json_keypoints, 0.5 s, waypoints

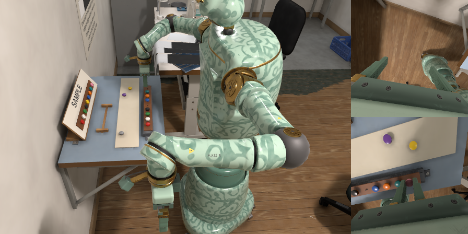R 380 -268 913, -1 0 -100, -3 -100 0, 19. L 365 546 1056, 0 0 -100, 0 -100 0, 110. Base. Camera 400 966 1712, -11 -76 -64, -99 12 3
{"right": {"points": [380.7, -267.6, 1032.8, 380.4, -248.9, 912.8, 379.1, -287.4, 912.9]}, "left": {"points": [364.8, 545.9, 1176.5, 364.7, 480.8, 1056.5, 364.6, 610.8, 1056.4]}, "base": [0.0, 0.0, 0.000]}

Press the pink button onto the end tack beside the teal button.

{"right": {"points": [373.1, -267.8, 1012.8, 372.5, -258.3, 892.7, 371.9, -278.4, 892.8]}, "base": [0.0, -0.1, 0.000]}
